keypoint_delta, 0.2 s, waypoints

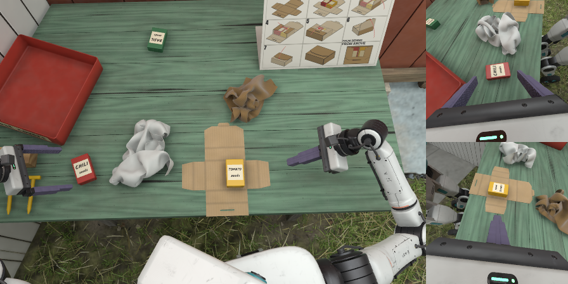R 235 1049 332, -61 79 -2, -4 0 100, 0. L -463 1066 317, 59 77 26, 39 1 -92, 116. Base. Camera 1144, 0 94 35, 100 0 0

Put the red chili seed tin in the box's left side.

R500500500 L514521506502498497502502497 B500500500
